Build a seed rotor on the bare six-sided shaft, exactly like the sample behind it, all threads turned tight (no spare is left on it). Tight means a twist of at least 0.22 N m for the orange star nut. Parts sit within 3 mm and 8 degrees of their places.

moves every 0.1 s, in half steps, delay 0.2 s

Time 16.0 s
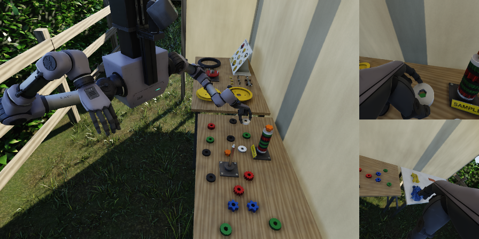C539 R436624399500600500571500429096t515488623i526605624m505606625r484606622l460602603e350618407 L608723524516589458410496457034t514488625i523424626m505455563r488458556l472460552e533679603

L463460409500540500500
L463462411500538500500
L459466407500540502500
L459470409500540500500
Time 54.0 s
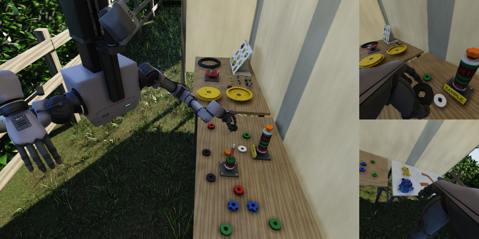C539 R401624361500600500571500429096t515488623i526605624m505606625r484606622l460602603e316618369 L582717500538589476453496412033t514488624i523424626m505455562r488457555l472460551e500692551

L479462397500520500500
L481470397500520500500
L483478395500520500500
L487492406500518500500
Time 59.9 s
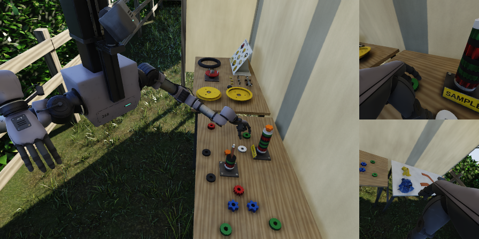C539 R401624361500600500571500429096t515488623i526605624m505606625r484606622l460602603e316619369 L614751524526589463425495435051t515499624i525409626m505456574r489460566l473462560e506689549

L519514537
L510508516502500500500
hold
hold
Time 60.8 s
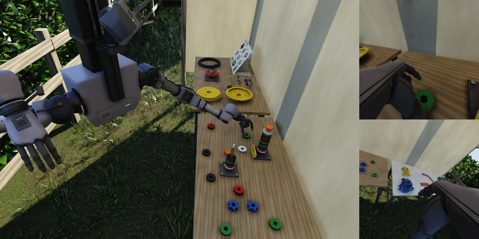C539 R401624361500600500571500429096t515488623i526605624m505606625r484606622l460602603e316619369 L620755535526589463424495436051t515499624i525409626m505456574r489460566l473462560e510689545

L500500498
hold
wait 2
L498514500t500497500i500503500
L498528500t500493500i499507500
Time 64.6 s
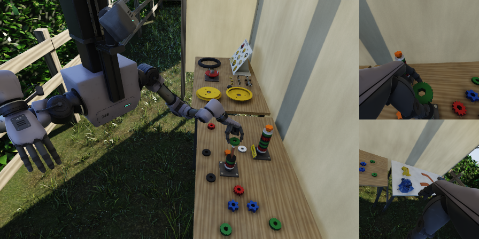C539 R401624361500600500571500429096t515488623i526605624m505606625r484606622l460602603e316618369 L575709461509589456404495471032t514486624i523422625m505455563r488457556l472460551e499704530

hold
hold
hold
L500508498500496500500
L500518496500494500500
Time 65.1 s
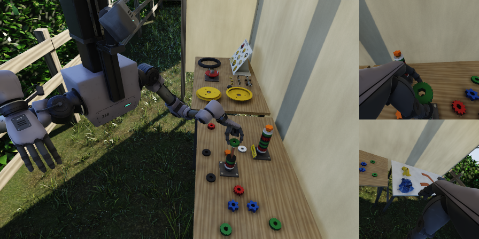C539 R401624361500600500571500429096t515488623i526605624m505606625r484606622l460602603e316619369 L575709461509589456404495472032t514486624i523422625m505455563r488457556l472460551e498704530

L500524496
L500526498500498500500
L500530500
L500540500
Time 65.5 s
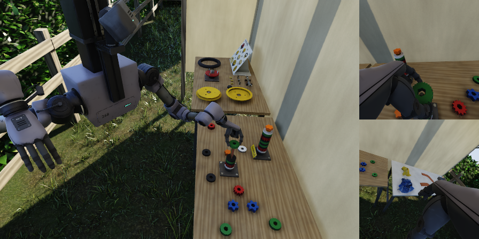C539 R401624361500600500571500429096t515488623i526605624m505606625r484606622l460602603e316619369 L575713460510589456405495469032t514486624i523422625m505455563r488457556l472460551e495707527

L500558500
L500574500
L498578500
L500568500
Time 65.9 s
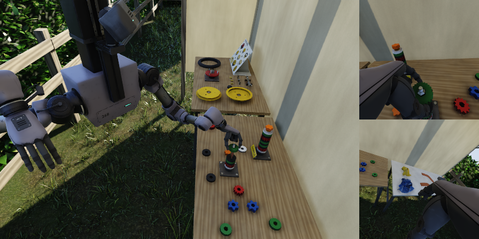C539 R401624361500600500571500429096t515488623i526605624m505606625r484606622l460602603e316619369 L575723460510589456405495469033t514486624i523422625m505455563r488457556l472460551e489710526

L500546500
L500524500
hold
L500502500
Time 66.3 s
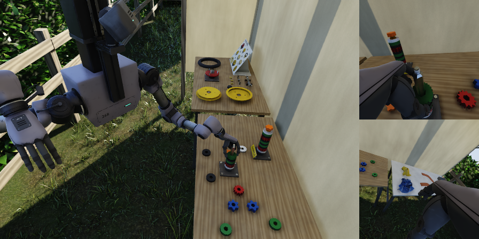C539 R401624361500600500571500429096t515488623i526605624m505606625r484606622l460602603e316618369 L575736460510589456405495469032t514486624i523422625m505455563r488457556l472460551e485712525

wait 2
Lt502491499i499510499
L500502500t499500500i500501500
L500500500t500501500i500499500
L500498500
L500488500t501500500i500499500
L498478502500502500500t500501500i500499500
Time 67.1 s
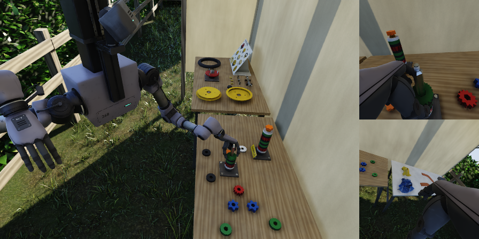C539 R401624361500600500571500429096t515488623i526605624m505606625r484606622l460602603e316619369 L575736460510589456405495469035t514488624i523421625m505455563r488457556l472460551e485712525

L485470518500506500500t500505500i500495500m500500501
L467468533500510500500t500507500i501491500m500501505r500502504l500501504
L443482542500514500500t500509500i501489500m500500506r500503506
L423498540500516500500t501507500i501493500m500500506r500503507l500501505
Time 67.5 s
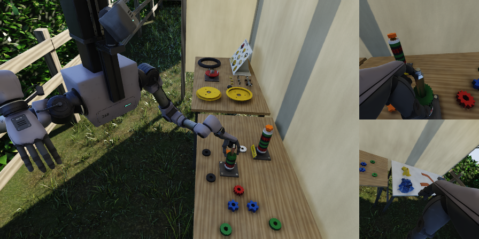C539 R402624361500600500571500429096t515488623i526605624m505606625r484606622l460602603e316619369 L573731462509589456404496471040t514491624i524417626m505455564r488457556l472460552e486709533

L415516519500516500500m500500506r500501506l500501504
L418530494500516502500m500501505l500501504
L431542462500516502500
L444550440500516500500r500500501
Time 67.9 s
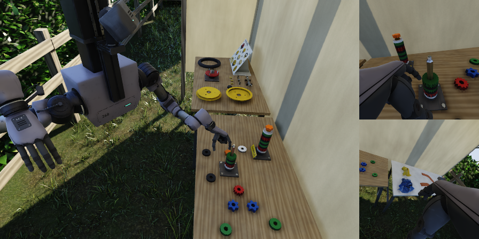C539 R402624361500600500571500429096t515488623i526605624m505606625r484606622l460602603e316619369 L557732469505589455402496482052t515499624i525408626m505456572r489460564l473462558e475706546

L460558427500516500500
L474564421500516500500
L492564430500514500500
L502562442498512500500
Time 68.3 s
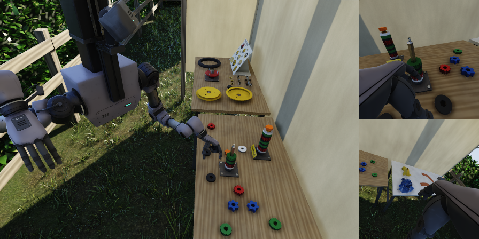C539 R401624361500600500571500429096t515488623i526605624m505606625r484606622l460602603e316618369 L546743456499589455400496493052t515499624i525408626m505457574r489460566l473462559e459716525

L507548462498508500500
L507532478500506500500
L504514492
L502504498
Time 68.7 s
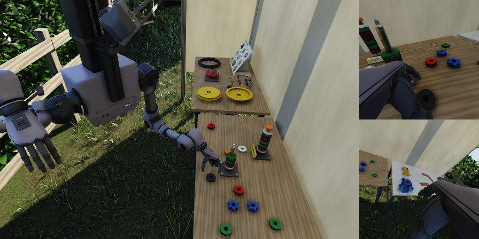C539 R401624361500600500571500429096t515488623i526605624m505606625r484606622l460602603e316618369 L547755445495589455400496502052t515499624i525408626m505457574r489460566l473462559e458718515

hold
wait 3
L500500502
hold
hold
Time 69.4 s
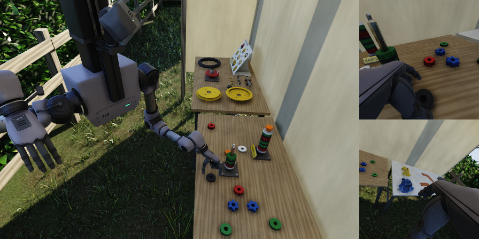C539 R401624361500600500571500429096t515488623i526605624m505606625r484606622l460602603e316619369 L547755445495589455400496502052t515499624i525408626m505457574r489460566l473462559e458718515

hold
L502512500t500495500i500504500
L502528500500498500500t500492500i499507500
L500536502t500489500i499510500
L498538500500498500500t500489500i499511500
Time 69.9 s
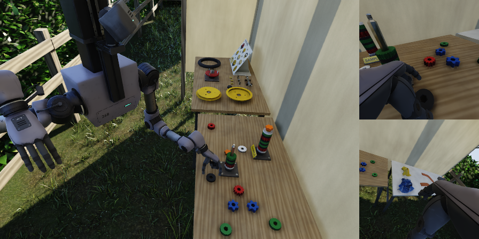C539 R401624361500600500571500429096t515488623i526605624m505606625r484606622l460602603e316619369 L547757445495589455400496502048t515497624i524410626m505457574r489460566l473462559e458718515

L498530500t500489500i499511500
L500518500t500490500i499511500
L500510500t500499500i500504500
Lt500491499i499510498m500500498r500499498l500500498
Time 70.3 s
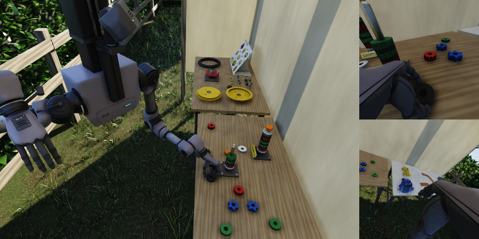C539 R401624361500600500571500429096t515488623i526605624m505606625r484606622l460602603e316619369 L547764445496589455400496501034t515487624i523421626m505457574r489460566l473462559e458718515

Lt501484498i499516497m500500497r500500497
L498502502t501482498i499517497m500500497l500500497
L498492502t501480498i499518497m500500497r500500497
L498476502t501480497m500500497r500500497l500500498
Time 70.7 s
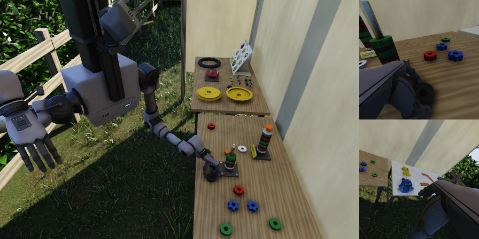C539 R402624361500600500571500429096t515488623i526605624m505606625r484606622l460602603e316619369 L547764445496589455400496501033t515487624i523422625m505457571r489460564l473462558e458718514

L504446500t503481497m500500497l500500498
L510422502500498500500i499519496m500500497r500500497l500500498
L516406506
L520398509500498500500m500500497r500499497l500499498
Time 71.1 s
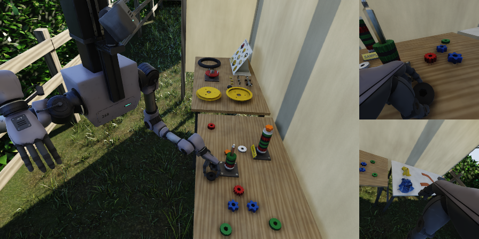C539 R401624361500600500571500429096t515488623i526605624m505606625r484606622l460602603e316619369 L547757445496589455400496500032t513486624i523422626m505456568r489460560l473462555e459718515

L524396509
L528396511
L532400513500498500500m500499498r500499499l500499498
L538404515
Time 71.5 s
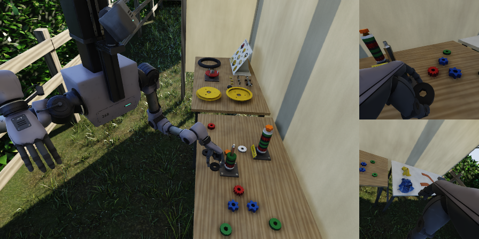C539 R401624361500600500571500429096t515488623i526605624m505606625r484606622l460602603e316619369 L552733447497589455400496499032t514487624i523422626m505456565r488459557l473461553e469717518

L543406517
L553412522t504481497r500499499l500499499
L563430530
L567448538
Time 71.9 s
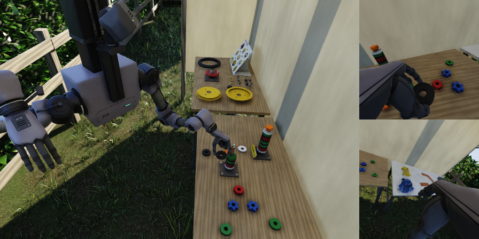C539 R401624361500600500571500429096t515488623i526605624m505606625r484606622l460602603e316619369 L561713451497589455400496498033t514487624i523422626m505455563r488458556l472460551e489710525

L563476544500498500500
L549498541
L529514529
L512516514
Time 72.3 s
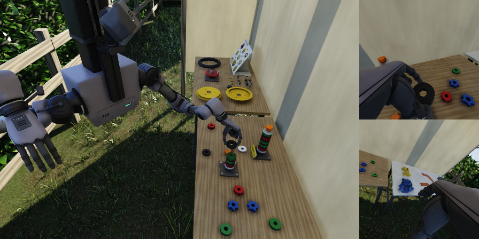C539 R402624361500600500571500429096t515488623i526605624m505606625r484606622l460602603e316619369 L573707458497589455400496497033t515487624i523422626m505455563r488457556l472460551e505694542

L502512504
L500504500
hold
hold
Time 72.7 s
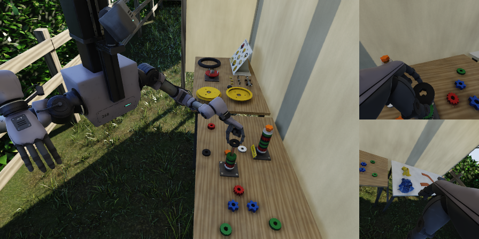C539 R401624361500600500571500429096t515488623i526605624m505606625r484606622l460602603e316619369 L576709461497589455400496497033t515487624i523422626m505455563r488457556l472460551e505692546

hold
hold
L500508500
L500516502500502500500
L498522502
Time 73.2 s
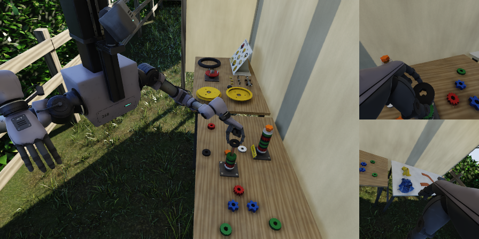C539 R401624361500600500571500429096t515488623i526605624m505606625r484606622l460602603e316619369 L576710461497589455400496497033t515487624i523422626m505455563r488457556l472460551e505693545

L500524502
L500528498
L500532498
L500550500
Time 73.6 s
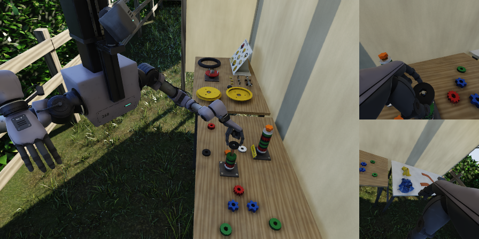C539 R401624361500600500571500429096t515488623i526605624m505606625r484606622l460602603e316619369 L576715461497589455400496498033t515487624i523422625m505455563r488457556l472460551e502695544

L500564502
L500566500
L500558500
L500538500
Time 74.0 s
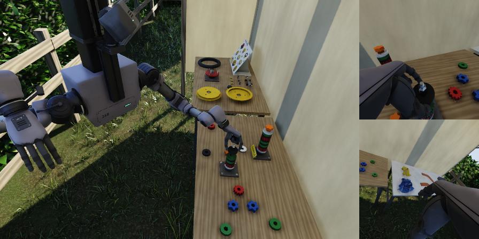C539 R401624361500600500571500429096t515488623i526605624m505606625r484606622l460602603e316619369 L576728461497589455400496498033t515487624i523422625m505455563r488457556l472460551e496701541

L500518500
hold
L500502500
hold
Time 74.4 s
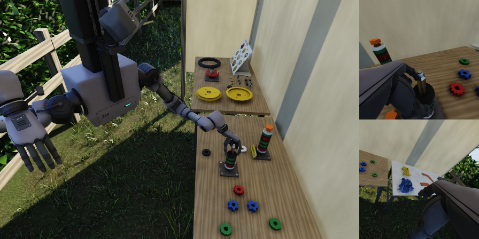C539 R401624361500600500571500429096t515488623i526605624m505606625r484606622l460602603e316619369 L576732461497589455400496498033t515487624i523422625m505455563r488457556l472460551e493703539

hold
Lt502486498i499514498
L500502500t501495500i500505500
L500500500t500501500i500499500
L500496500
L500486500i500499500
L502470498500498500500t500501500
L506442492500496500500t500503500i500498500
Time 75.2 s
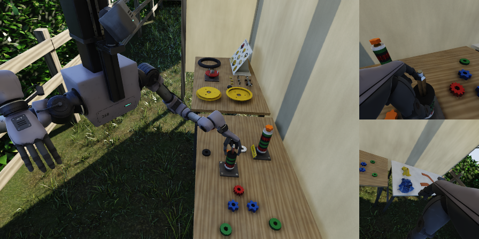C539 R401624361500600500571500429096t515488623i526605624m505606625r484606622l460602603e316619369 L576731461497589455400496498036t515489624i523420626m505455563r488457556l472460551e493703539

L510422484500494500500t500507500i501494500m500501503r500501503l500501502
L521424469500492500500t500508500i501491500m500500506r500501505l500501504
L529446451500490500500t500507500i501491500m500500506r500501505l500501505
L536476427500486500500m500500506r500501506l500501505
